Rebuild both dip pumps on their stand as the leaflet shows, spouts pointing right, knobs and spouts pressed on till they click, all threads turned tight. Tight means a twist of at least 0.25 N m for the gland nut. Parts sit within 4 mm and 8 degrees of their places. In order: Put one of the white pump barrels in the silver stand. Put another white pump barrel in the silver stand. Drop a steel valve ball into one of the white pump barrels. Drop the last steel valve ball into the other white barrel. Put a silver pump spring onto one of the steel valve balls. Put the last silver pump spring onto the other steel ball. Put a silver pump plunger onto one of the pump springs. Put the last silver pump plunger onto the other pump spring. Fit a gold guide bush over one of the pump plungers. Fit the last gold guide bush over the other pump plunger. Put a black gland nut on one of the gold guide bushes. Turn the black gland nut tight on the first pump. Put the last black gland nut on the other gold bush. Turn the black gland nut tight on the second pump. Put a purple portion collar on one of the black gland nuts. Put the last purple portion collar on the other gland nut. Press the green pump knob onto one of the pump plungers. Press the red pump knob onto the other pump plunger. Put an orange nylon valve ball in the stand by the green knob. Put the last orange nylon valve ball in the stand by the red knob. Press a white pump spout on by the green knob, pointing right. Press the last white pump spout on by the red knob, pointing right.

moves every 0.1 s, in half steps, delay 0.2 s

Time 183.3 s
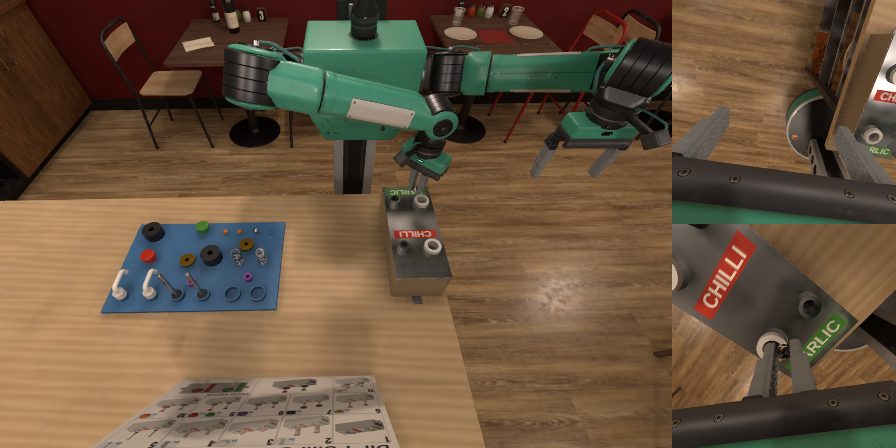C551 R553648396499600500425499566013e464569392 L617611373500600500400500501110e669591441

R507510503
hold
hold
hold
hold
hold
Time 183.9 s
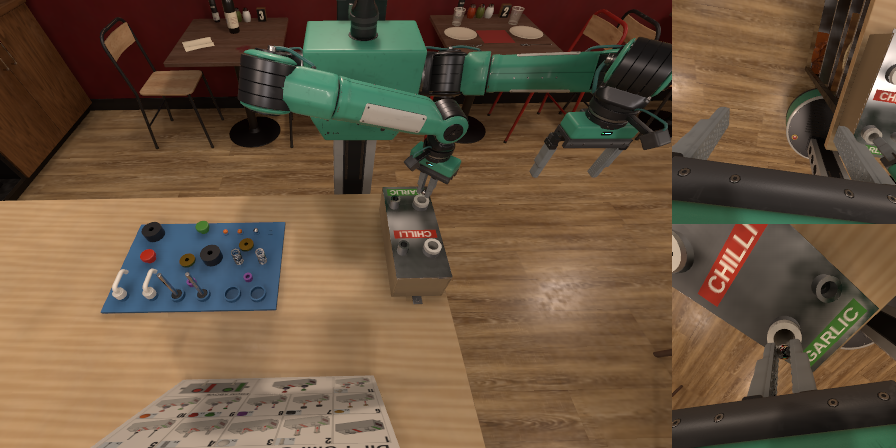C551 R557651396500600500425500566013e468570392 L617611373500600500400500501110e669591441

R497498502
hold
R497498502
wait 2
R497510502
R497520502
R498526504
R499524503
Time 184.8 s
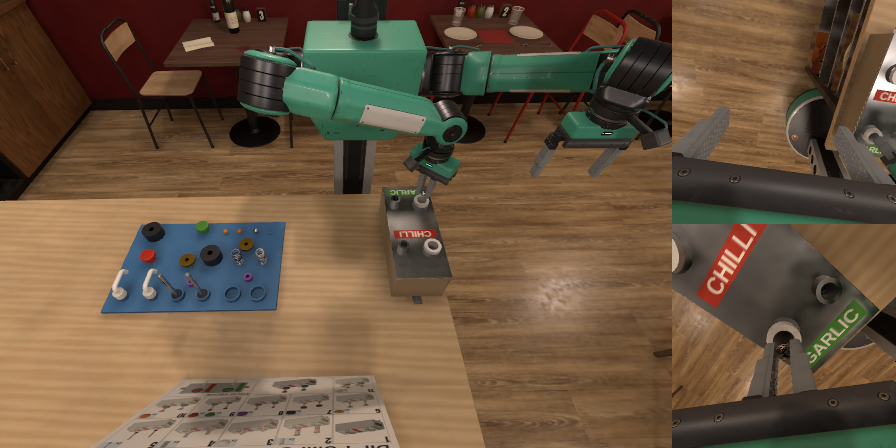C551 R556653396500600500425500566013e468571391 L617611373500600500400500501110e669591441

R499514503
hold
hold
R497498502500498500515
hold
hold
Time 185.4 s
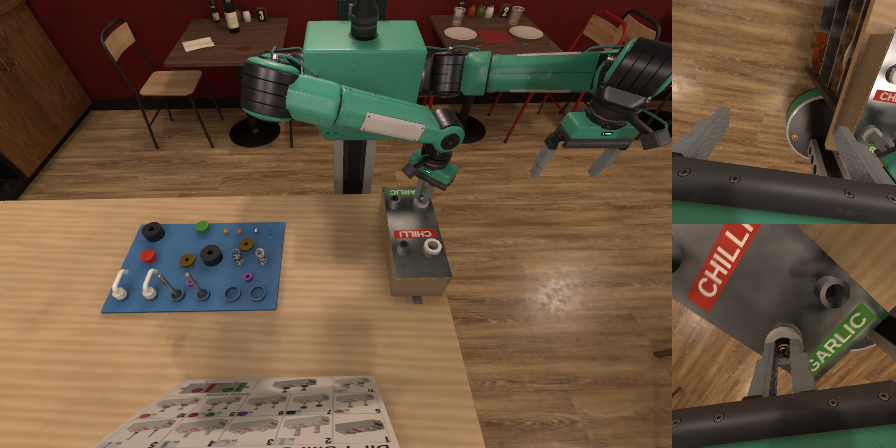C551 R556656396500600500425500566013e468573391 L616611373500600500400500501110e669591441

hold
R499496503
R497480502
R491464501
R462454500
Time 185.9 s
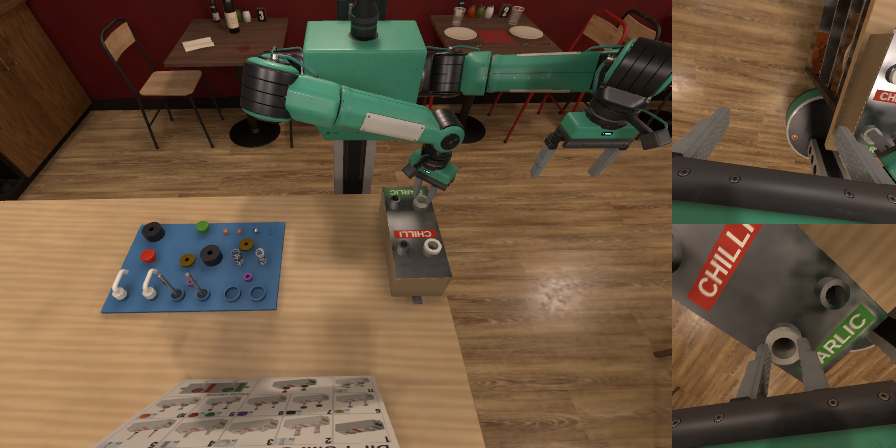C551 R556656396499600500424499565028e468572391 L617611373500600500400500501110e669591441

R429454500
R402466498e405476507
R389482496500502500504
R386496496
R385506497500500500500
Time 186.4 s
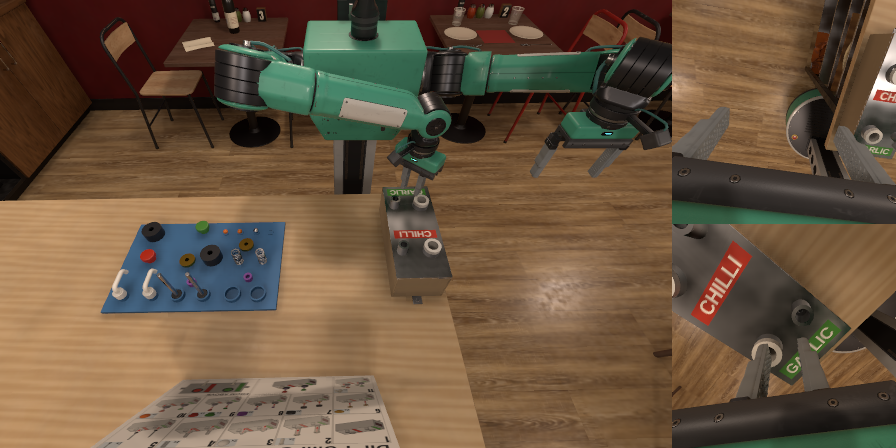C551 R541646396500600500424500565028e449566393 L616611373500600500400500501110e669591441

R385512497e390510517
R384514495e393510525
R385516497e394516531
R386520496e395524535
R386522496e393528541
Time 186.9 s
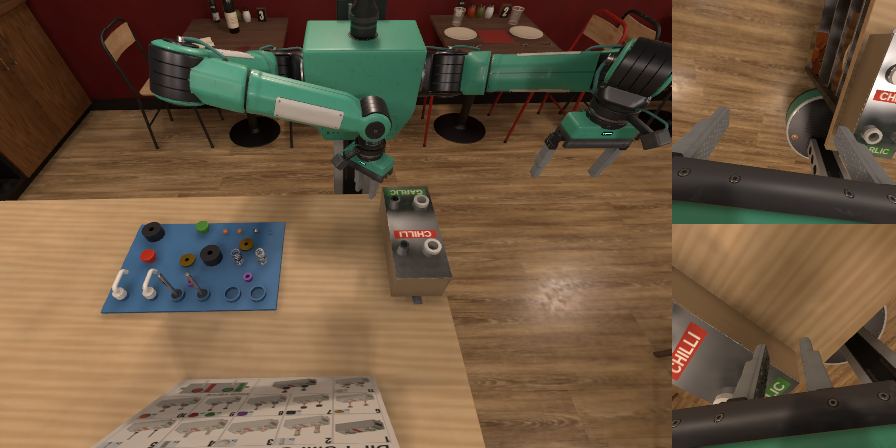C551 R512649394500600500425500566032e419569399 L616611373500600500400500501110e669591441

R387524497e397530546
R388526499e401532553
R389528496e407534558
R391530495
R389530496
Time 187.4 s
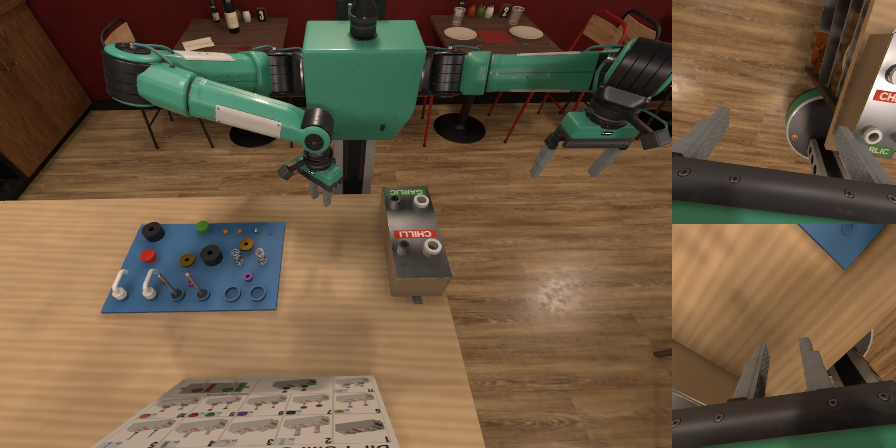C551 R482655393500600500425500566032e392577412 L616611373500600500400500501110e669591442

R390534498
R392536497e427544576
R399540497e440540573
R410538495
R425538497
